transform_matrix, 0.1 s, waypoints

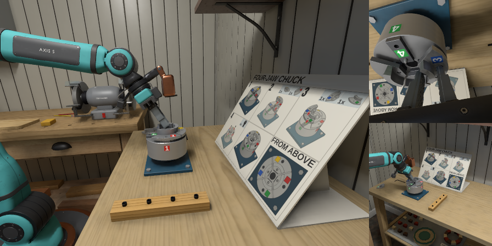R 595 5 972, 53 -7 -85, -3 99 -11, 21. Camera 646 -569 1134, 2 96 -28, 100 -3 -4
matrix: -0.848 -0.034 0.528 0.595 -0.085 0.994 -0.073 0.005 -0.523 -0.107 -0.846 0.972; gripper: 0.021

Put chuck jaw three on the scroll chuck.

matrix: -0.847 -0.042 0.530 0.595 -0.092 0.993 -0.067 0.005 -0.524 -0.106 -0.845 0.971; gripper: 0.027
